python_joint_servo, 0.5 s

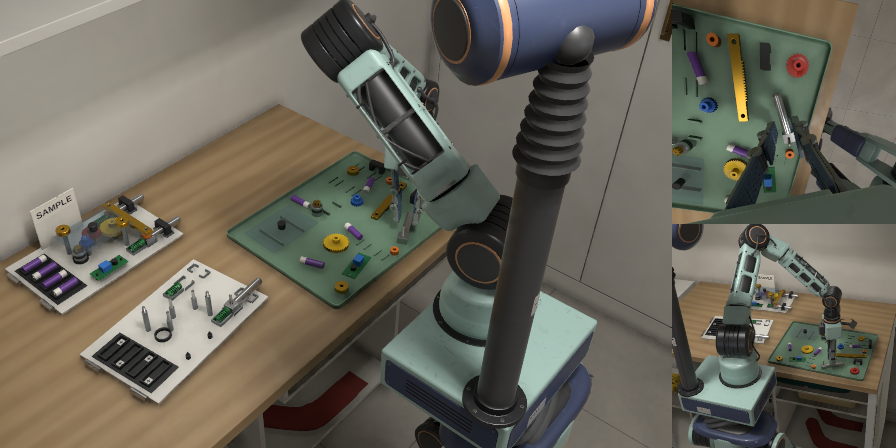R joints -11 46 -59 122 57 48 -20, 350 -245 54, 0 0 -100, -91 -42 0, 26. Torso joints 365. Base. Camera -357 794 1068, 50 -58 -64, -75 -66 0
arm.servo_j([-0.186, 0.806, -1.038, 2.126, 0.999, 0.830, -0.356])
arm.gripper.move(0.026)
torso.move(0.365)
base.move(0.000, 0.000, 0.000)

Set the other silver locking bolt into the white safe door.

arm.servo_j([-0.143, 0.839, -0.978, 2.127, 1.052, 0.788, -0.395])
